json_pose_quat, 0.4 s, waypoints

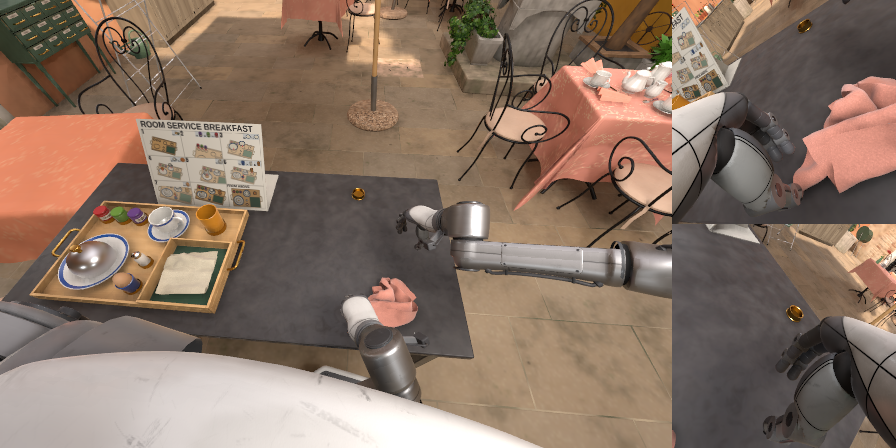R 578 -93 927, 0 0 -100, 75 66 -1, 51, tips 13 17 134, 26 84 135, 7 85 135, -11 44 71. L 315 5 895, 2 2 -100, -83 -56 -3, 34, tips 14 -26 134, 25 -76 136, 7 -76 136, -11 -44 71. Base. Head 14 54. Camera 125 16 1574, 56 15 -81, 25 -97 0
{"right": {"position": [0.578, -0.093, 0.927], "rotation": [0.001, -0.411, -0.912, 0.003], "gripper": 0.051, "thumb": [0.013, 0.017, 0.134], "index": [0.026, 0.084, 0.135], "middle": [0.007, 0.085, 0.135], "ring": [-0.011, 0.044, 0.071]}, "left": {"position": [0.315, 0.005, 0.895], "rotation": [0.014, -0.883, 0.469, -0.002], "gripper": 0.034, "thumb": [0.014, -0.026, 0.134], "index": [0.025, -0.076, 0.136], "middle": [0.007, -0.076, 0.136], "ring": [-0.011, -0.044, 0.071]}, "base": [0.000, 0.000, 0.000], "head": [0.250, 0.949]}

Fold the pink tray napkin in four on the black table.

{"right": {"position": [0.578, -0.092, 0.927], "gripper": 0.052, "index": [0.026, 0.085, 0.135], "ring": [-0.011, 0.044, 0.070]}, "left": {"position": [0.317, 0.005, 0.837], "rotation": [0.009, -0.883, 0.469, -0.004], "middle": [0.007, -0.077, 0.135]}}
